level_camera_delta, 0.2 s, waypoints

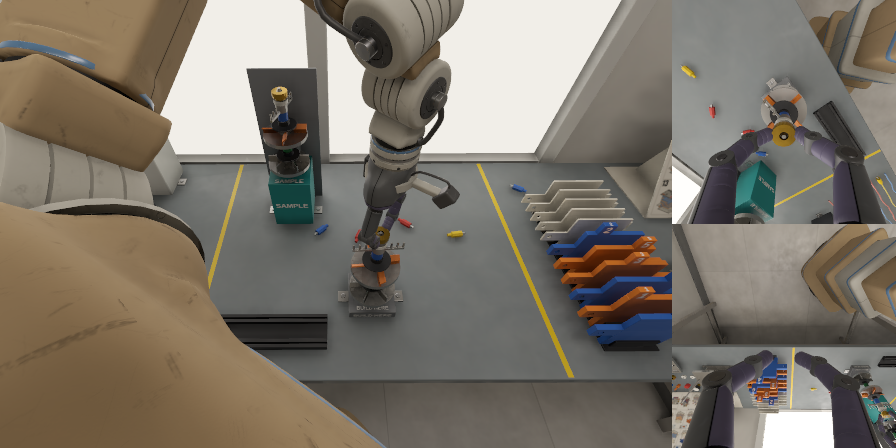R 448 297 -75, 1 97 25, -100 0 5, 24, tips 0 -21 146, 0 20 147. L 69 396 314, 0 100 0, -57 0 -82, 22, tips 0 19 146, 0 -19 146. Base. Head 48 50. Camera 608, 0 77 64, 100 0 0

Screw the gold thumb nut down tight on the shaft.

R500500500t500499500i500500500 L499500500500492500487t500501500i500499500 B500500500
